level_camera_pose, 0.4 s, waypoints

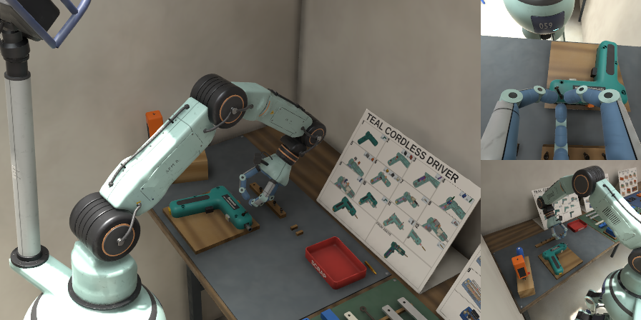R 23 1187 1412, -62 70 -36, -19 31 93, 13, tips 0 -14 133, 12 7 133, -13 8 132. Base. Camera 1263, 0 59 80, 100 0 0
R506797603438570464481531593013t500500500i500500500m500500500 B500500500

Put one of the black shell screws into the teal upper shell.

R503795599468593482467507594013
